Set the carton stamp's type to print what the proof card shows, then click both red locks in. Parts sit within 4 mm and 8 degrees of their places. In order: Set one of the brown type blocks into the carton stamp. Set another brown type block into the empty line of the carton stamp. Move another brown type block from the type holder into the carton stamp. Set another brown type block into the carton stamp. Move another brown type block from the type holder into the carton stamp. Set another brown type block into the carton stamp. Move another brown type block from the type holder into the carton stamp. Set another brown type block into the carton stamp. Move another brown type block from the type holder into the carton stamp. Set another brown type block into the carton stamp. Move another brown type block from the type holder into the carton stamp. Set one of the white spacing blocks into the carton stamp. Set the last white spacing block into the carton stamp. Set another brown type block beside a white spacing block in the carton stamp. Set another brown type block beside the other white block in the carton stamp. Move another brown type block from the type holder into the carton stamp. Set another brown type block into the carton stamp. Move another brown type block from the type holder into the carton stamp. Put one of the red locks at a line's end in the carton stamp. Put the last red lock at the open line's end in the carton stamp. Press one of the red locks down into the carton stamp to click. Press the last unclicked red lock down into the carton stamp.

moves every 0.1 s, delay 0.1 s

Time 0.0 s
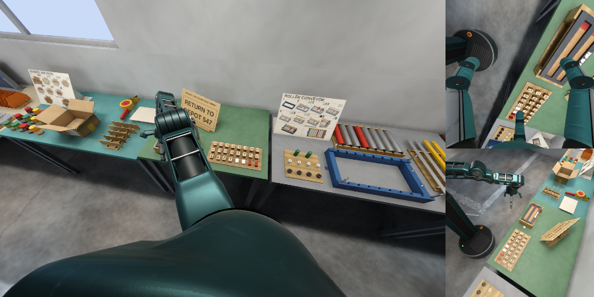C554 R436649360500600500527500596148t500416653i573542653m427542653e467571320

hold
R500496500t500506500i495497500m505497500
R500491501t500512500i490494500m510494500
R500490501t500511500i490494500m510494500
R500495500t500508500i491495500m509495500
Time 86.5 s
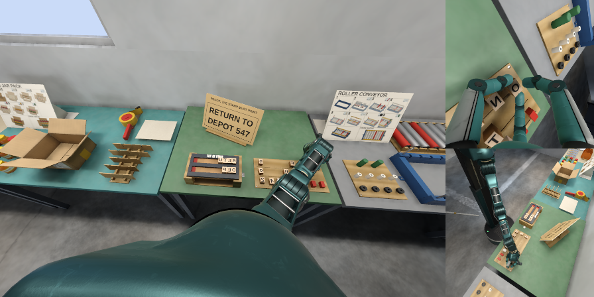C554 R628668351563578495533468411025t500477652i512507648m478513652e551613291

R458483494
R449488493
R445491493
R445492494
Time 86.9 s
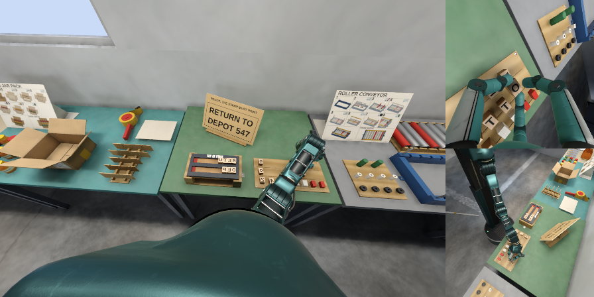C554 R613660349563578496533469411025t500477652i512507648m478513652e540625287

R446492494
R446492493
R446492493
R446492494
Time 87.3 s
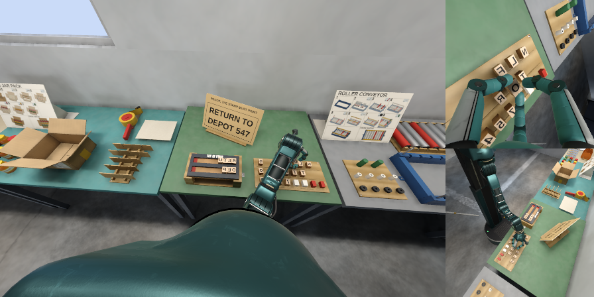C554 R590656347563578496533469411025t500477652i512507648m478513652e527634282

R446492494
R446492494
R446492494
R445492494
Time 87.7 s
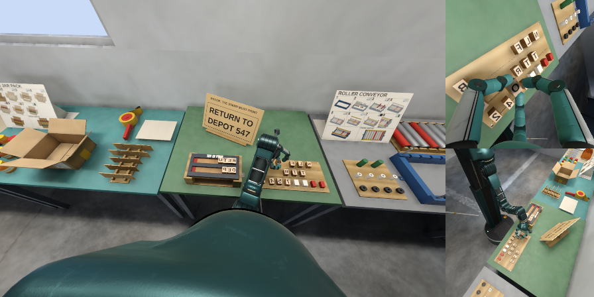C554 R567653344563578496533469411025t500477652i512507648m478513652e517639279

R446492493
R446492494
R446492494
R446493494
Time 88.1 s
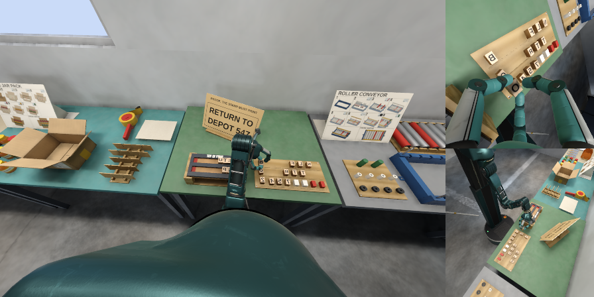C554 R544649341563578496533469411025t500477652i512507648m478513652e507640277

R446496493
R446498494
R446499494500500500500
R446499494
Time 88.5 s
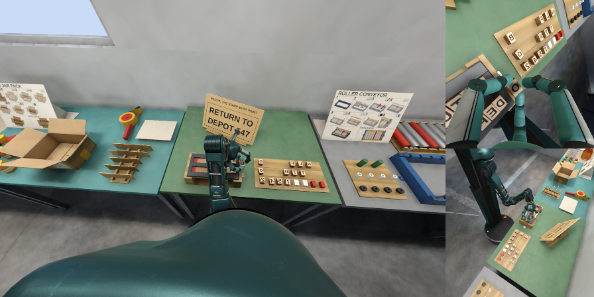C554 R521647338563578496533468411025t500477652i512507648m478513652e498641276

R448500494
R453502494
R470508496
R487514498
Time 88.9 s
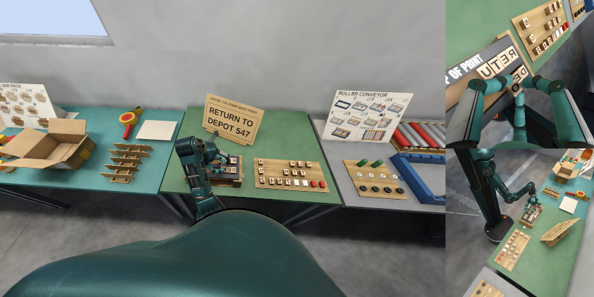C554 R499647336563577496533469411025t500477652i512507648m478513652e489640276

R497511500
hold
hold
hold
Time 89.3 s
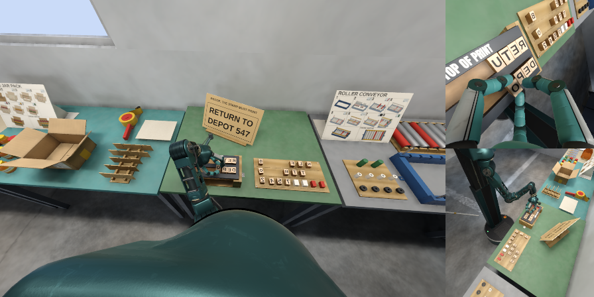C554 R495651335563578496533468411025t500477652i512507648m478513652e488640274

R501501500
R502503501500499500500
R502504501
R502504500
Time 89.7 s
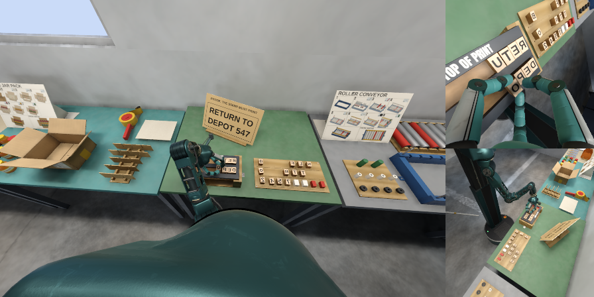C554 R496652336563578496533469411025t500477652i512507648m478513652e488640274

R502505500
R502505500
R501505500
R501505500
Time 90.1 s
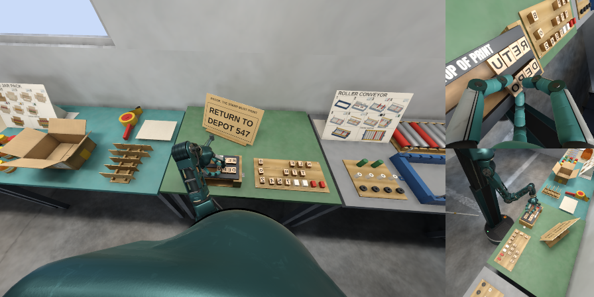C554 R497654336563578496533468411025t500477652i512507648m478513652e489641273

R502504500
hold
R502500500
hold
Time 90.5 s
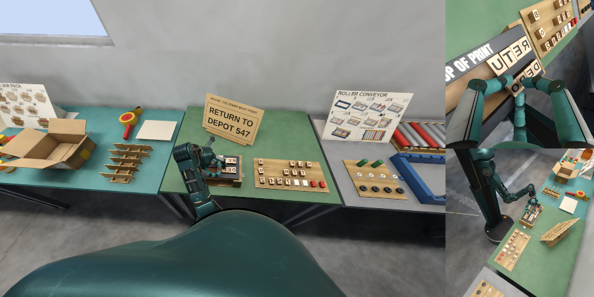C554 R497655336563578496534469411025t500477652i512507648m478513652e490641272

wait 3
Rt500504498m506497498
Rt500499500m501500500
R500500499i501501500m499500500
Rt500499500i502501500m499501500
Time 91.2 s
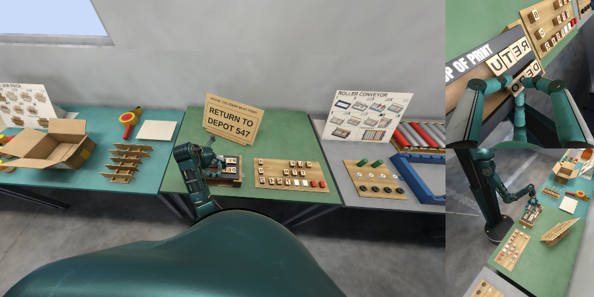C554 R497655336563578496534469411026t500476652i512507648m478513652e490641272

Rt500498500i503502501m498501500
Rt500497500m498501500
Ri502501500m498501499
Ri506503502m499500500
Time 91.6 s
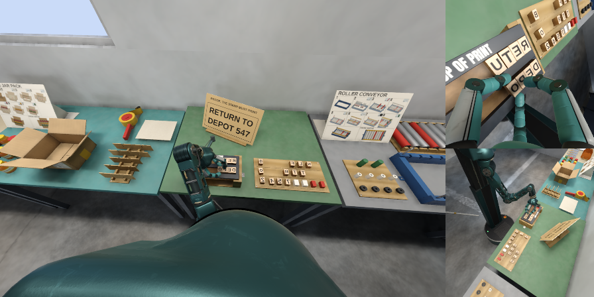C554 R497655335563578496534469411032t500473653i515508649m475514653e490641272

Rt500499500i507504502
hold
hold
R500499500
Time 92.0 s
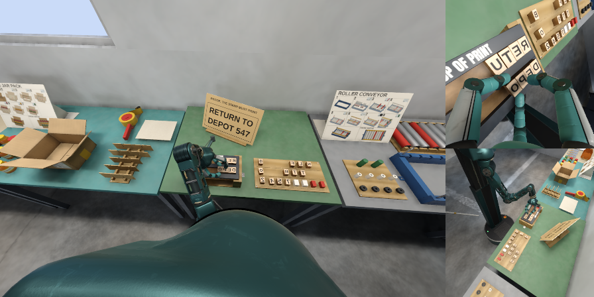C554 R497655335563578496534469411038t500472653i521512651m475515653e490641272

R500494500m501500500
R501487500i501501501
R510484501500500501500i502501501
R526486502i502501501
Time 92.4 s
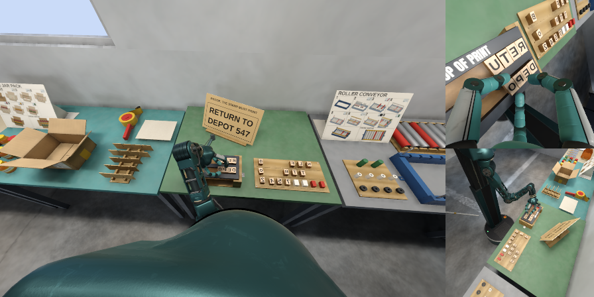C554 R498652335563578496534469411038t500472653i522513651m475514652e489641273

R541491503500500502500i502501501
R550496503
R553499503500500502500
R553501503
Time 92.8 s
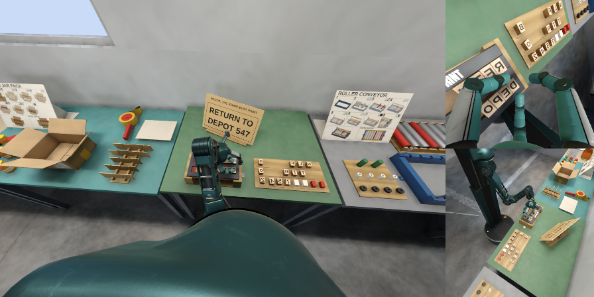C554 R515649337561579496534469411040t500472653i524514652m475514652e495641275

R552504504500501501500
R552507504500501501500
R552510504501500501500
R551513503501500502500
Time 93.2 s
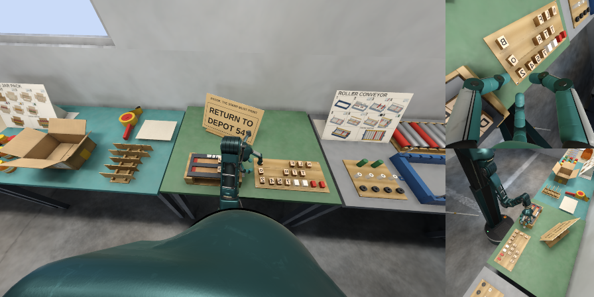C554 R538651338559581496534470411040t500472653i524514652m475514652e505641275

R551515503
R551514504500500501500
R551514504500500501500
R551514504501500502500
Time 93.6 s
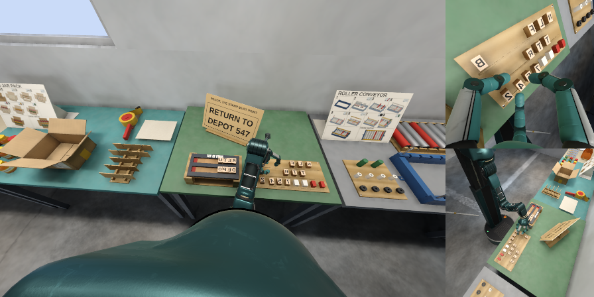C554 R559657340557582495535471411040t500472653i524514652m475514652e513641275

R549514503
R547513503501500501500
R537513502500500501500
R523513502
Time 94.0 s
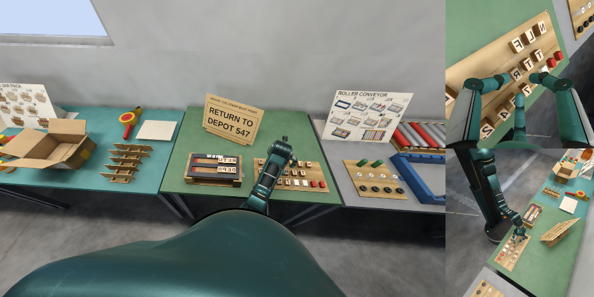C554 R580663341554584496535473410040t500472653i524514652m475514652e522638277

R510511501
hold
hold
R500499500
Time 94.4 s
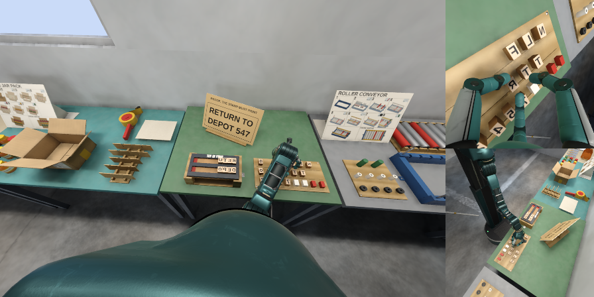C554 R584666342554584495535472411040t500472653i524514652m475514652e525637277

R501500500
R501502500
R501506499500499500500
R501509498
R501511498
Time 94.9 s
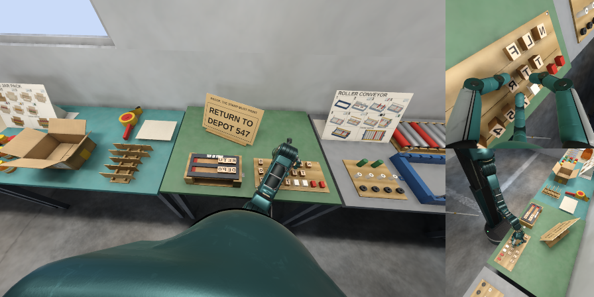C554 R584667341554584496536473411040t500472653i524514652m475514652e525638276

R500510499
R500507500
R500504500
hold
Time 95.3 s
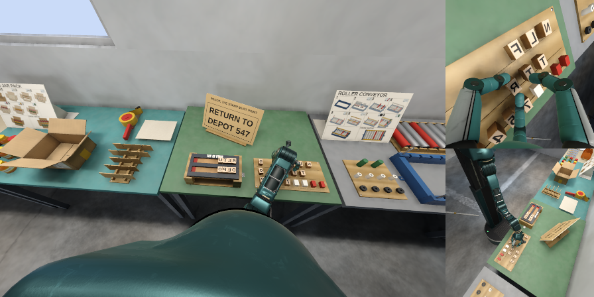C554 R585671341554584496536472411040t500472653i524514652m475514652e525638275

hold
hold
Rt500505500i496498500m504498500
hold
Rt500505500i496498500m504497500
